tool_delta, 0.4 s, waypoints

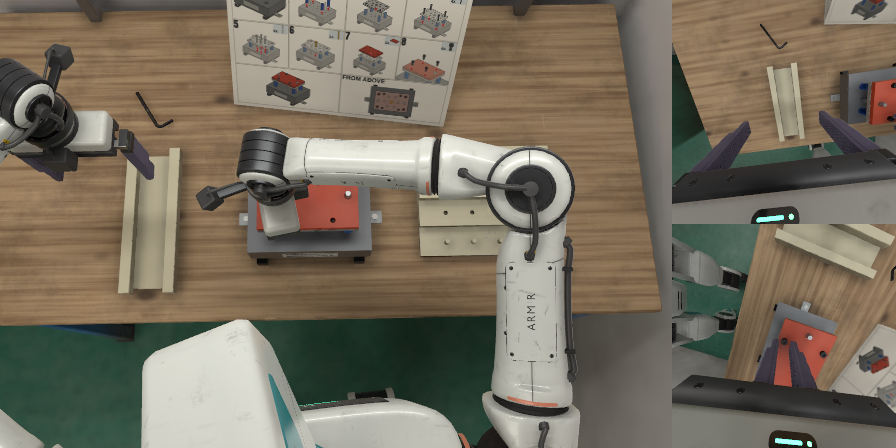R -80 927 250, 0 100 0, -21 0 98, 20. L -353 866 305, 0 100 0, 100 0 2, 128. Base. Camera 1104, 1 97 25, 100 -1 0

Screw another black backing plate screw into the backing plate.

R363489495500500446504 L500500500 B500500500
